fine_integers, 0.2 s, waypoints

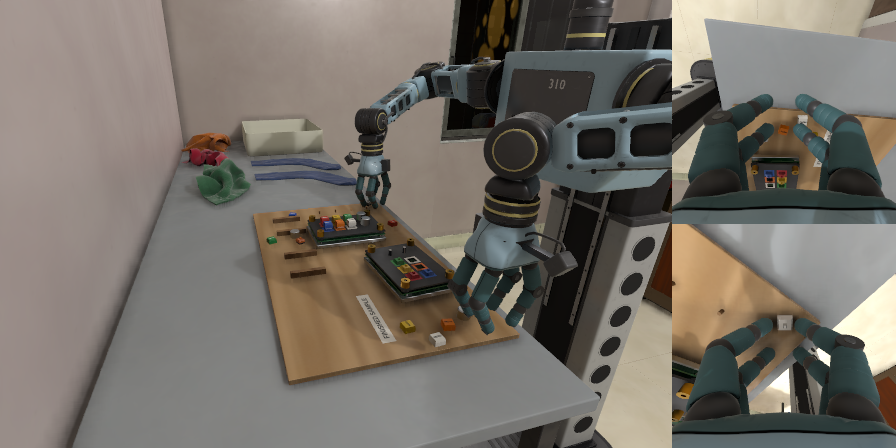R 310 -348 26, -5 5 -100, -81 -59 1, 22, tips 19 -19 131, 19 19 131, -19 18 131, -19 -18 131. L 380 270 92, 0 0 -100, 100 8 0, 22, tips 19 19 132, 19 -19 131, -19 -19 131, -19 19 131. Base. Camera 693 629 403, -25 -89 -39, -96 27 0
30989,-34818,2615,-27766,14099,1035,2184,1909,-1914,13123,1857,1890,13118,-1857,1850,13087,-1857,-1833,13082,38040,26982,9245,21242,23132,5,2217,1884,1937,13157,1857,-1900,13116,-1857,-1927,13087,-1857,1893,13099,0,0,0

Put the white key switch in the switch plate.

30971,-34795,2621,-27761,14095,1043,1944,1861,-1667,13122,1857,1635,13121,-1857,1653,13085,-1857,-1638,13079,38028,27006,9216,21205,23085,-62,2343,1879,1943,13154,1857,-1909,13111,-1857,-1891,13079,-1857,1823,13090,33,0,-4
